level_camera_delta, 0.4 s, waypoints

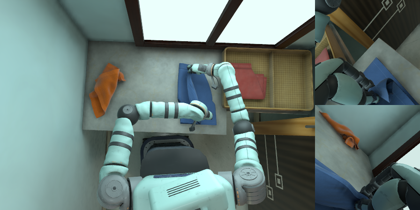R 175 1195 318, -37 92 11, -88 -39 28, 0, tips 13 28 105, 18 39 105, 3 40 106. L 225 1167 73, -22 98 0, -97 -22 2, 0, tips 13 -32 105, 18 -44 106, 3 -44 105. Base. Camera 1989, 0 99 11, 100 0 0

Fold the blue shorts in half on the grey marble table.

R507520500501498503500t505535482i496478486m502486492 L513537499500503501500t504463479i497525486m501511494
